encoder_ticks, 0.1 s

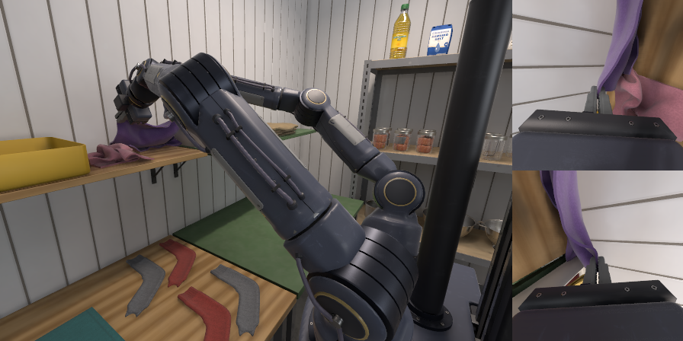R joints -10 52 36 41 -83 52 -47, 785 -86 541, 89 -5 -46, 46 -2 89, 3. L joints -10 46 22 45 -65 43 -55, 784 122 541, 89 0 -46, -46 0 -89, 3. Torso joints 590. Base. Camera 21 505 585, 55 -79 -27, -82 -57 1
1932,2636,2455,2515,1106,2641,1510,3,1939,2570,2295,2564,1312,2534,1421,3,590,0,0,2048

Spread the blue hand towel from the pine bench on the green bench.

1937,2618,2456,2556,1132,2688,1523,3,1947,2547,2302,2608,1337,2572,1417,3,590,0,0,2048
